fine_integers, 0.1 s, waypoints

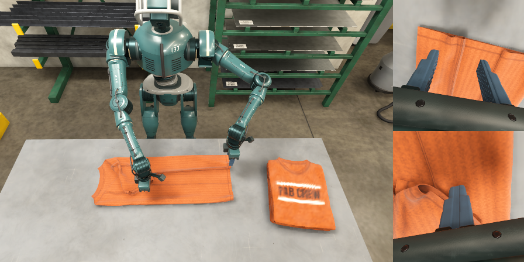R 612 -79 833, 2 1 -100, 100 2 2, 0. L 487 330 895, 0 0 -100, 100 1 0, 54. Base. Camera 1159 108 1974, -62 4 -79, 3 100 3
61211,-7895,83306,21954,22321,289,0,48720,32965,89523,22078,22291,8,5385,0,0,0

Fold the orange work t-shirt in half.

61253,-7124,86251,21993,22364,154,14,48724,32927,89494,22031,22287,92,5385,-65,0,0
